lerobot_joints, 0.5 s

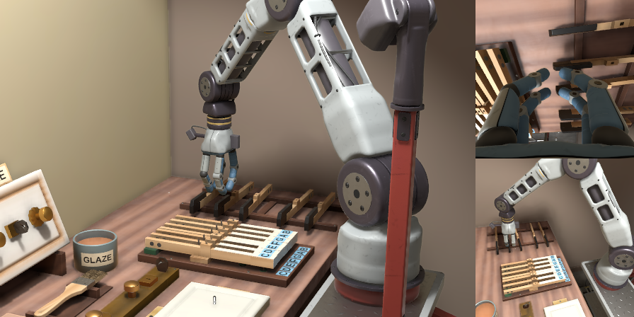R joints 34 34 101 0 46 60, 763 -315 96, 0 0 -100, -7 -100 0, 14, tips 19 -15 146, 18 15 146, -18 14 146, -18 -15 147. Torso joints 370. Camera 11 1376 708, 37 -89 -28, -92 -39 1
{"j1.pos": 34.0, "j2.pos": 33.5, "j3.pos": 100.8, "j4.pos": -0.1, "j5.pos": 45.9, "j6.pos": 60.2, "grip.pos": 11, "thumb_x.pos": 18.6, "thumb_y.pos": -15.2, "thumb_z.pos": 146.2, "index_x.pos": 18.4, "index_y.pos": 14.9, "index_z.pos": 146.4, "middle_x.pos": -18.4, "middle_y.pos": 14.3, "middle_z.pos": 146.3, "ring_x.pos": -18.4, "ring_y.pos": -14.7, "ring_z.pos": 146.6, "t1.pos": 370.1}

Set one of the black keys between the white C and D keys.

{"j1.pos": 36.1, "j2.pos": 35.6, "j3.pos": 97.0, "j4.pos": 0.1, "j5.pos": 47.5, "j6.pos": 103.3, "grip.pos": 11, "thumb_x.pos": 18.5, "thumb_y.pos": -14.8, "thumb_z.pos": 146.3, "index_x.pos": 18.4, "index_y.pos": 15.2, "index_z.pos": 147.1, "middle_x.pos": -18.4, "middle_y.pos": 14.7, "middle_z.pos": 146.4, "ring_x.pos": -18.4, "ring_y.pos": -14.6, "ring_z.pos": 146.5, "t1.pos": 370.1}
